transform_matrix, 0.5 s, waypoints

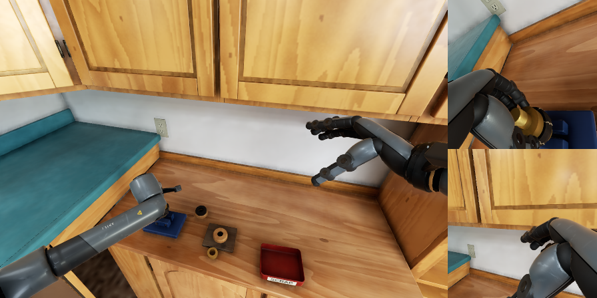R 479 -46 514, 19 75 -64, 92 9 38, 96, tips 17 -13 122, 29 106 123, 6 107 125, -18 107 121. L 540 423 126, 1 0 -100, -77 -64 -1, 37, tips 17 -17 124, 26 -71 124, 6 -69 124, -13 -41 62. Base. Camera 135 28 722, 79 26 -55, 31 -95 0
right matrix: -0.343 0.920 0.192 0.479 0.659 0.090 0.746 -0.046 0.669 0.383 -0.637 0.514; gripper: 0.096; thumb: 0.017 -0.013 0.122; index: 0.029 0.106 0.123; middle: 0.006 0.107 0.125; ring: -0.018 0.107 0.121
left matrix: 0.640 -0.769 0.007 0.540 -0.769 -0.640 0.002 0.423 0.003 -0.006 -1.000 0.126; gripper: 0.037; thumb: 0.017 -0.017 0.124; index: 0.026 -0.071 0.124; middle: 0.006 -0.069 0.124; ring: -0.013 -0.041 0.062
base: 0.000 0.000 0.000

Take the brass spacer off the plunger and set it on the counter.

right matrix: -0.343 0.920 0.192 0.478 0.659 0.090 0.747 -0.046 0.669 0.382 -0.637 0.514
left matrix: 0.640 -0.769 0.007 0.541 -0.769 -0.640 0.002 0.423 0.003 -0.006 -1.000 0.148; gripper: 0.022; thumb: 0.018 -0.026 0.123; index: 0.026 -0.067 0.124; middle: 0.006 -0.064 0.123; ring: -0.013 -0.042 0.057
base: 0.000 0.000 -0.001
